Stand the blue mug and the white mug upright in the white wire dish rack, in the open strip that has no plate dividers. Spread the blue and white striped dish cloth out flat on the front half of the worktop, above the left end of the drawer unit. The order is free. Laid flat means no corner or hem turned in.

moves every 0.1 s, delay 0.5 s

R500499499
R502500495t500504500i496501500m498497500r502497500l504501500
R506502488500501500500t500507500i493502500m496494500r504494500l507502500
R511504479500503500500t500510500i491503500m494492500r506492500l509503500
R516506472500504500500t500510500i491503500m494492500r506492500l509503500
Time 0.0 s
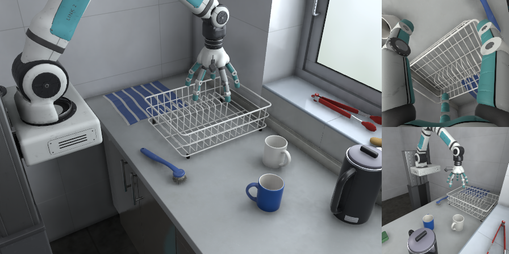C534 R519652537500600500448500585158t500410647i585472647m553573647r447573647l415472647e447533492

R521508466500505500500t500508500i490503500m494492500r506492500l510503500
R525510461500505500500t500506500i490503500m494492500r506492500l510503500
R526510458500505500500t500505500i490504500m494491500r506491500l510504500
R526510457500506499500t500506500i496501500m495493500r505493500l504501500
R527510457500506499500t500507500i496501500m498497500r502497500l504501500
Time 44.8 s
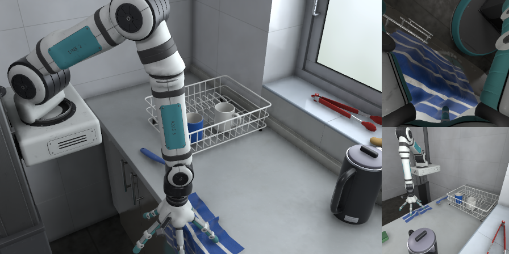C534 R489720432492600495477503597158t500382627i611464629m568593633r430597627l386463628e475558441

R497504500498500505500r502496503
Rl501501501
hold
hold
R505505505498500504500
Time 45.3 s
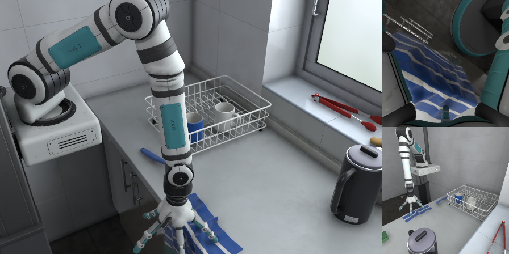C534 R489720432493600495477504597158t500382627i611464629m567593633r431596629l389463630e475558441

R512506509499500503500l501501501
R519507513499500502500r500497502
R524507516499500502500
R525507517499500502500r498497501
R525507517499500502500l501502501
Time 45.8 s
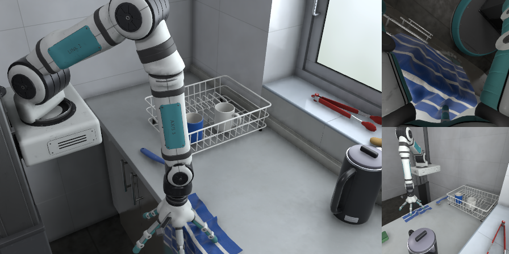C534 R489720432492600495477503597158t500382627i611464629m567593633r431595629l388463629e475558441

R525507516499500501500r499497501l501502501
R525506515500500500500
R525506514501500500500r499498501l500502501
R527505513500501499500m500503496
R527504511500505499500m500502497l500501500
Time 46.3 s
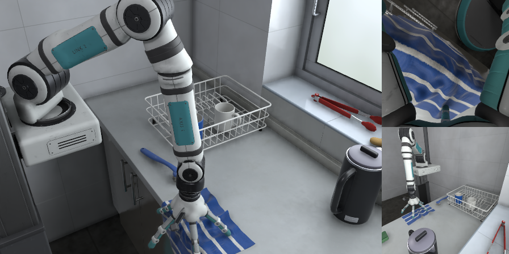C534 R500721439496600498477501597158t500382627i611464629m567593633r432595629l388463629e478560446

R528503509499510500500t500501500m499501497r499500500
R528503507499512500500m498500497
R528503507499513500500m499500496
R528503507499513501500m500501494r501500500l501499500
R528503507499513501500m501503493r501501500
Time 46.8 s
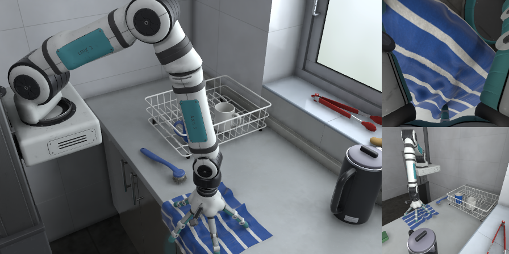C534 R514722446500600501478499598158t500382627i611464629m570596629r430594629l387464628e481563451

R522503505500515500500m502505490l500499500
R515503502500517500500i500501500m503506488
R504503499500518500500m502503493r501500500l499499499
R495503496501518500500m500498501
R488503494501519500500m498496503
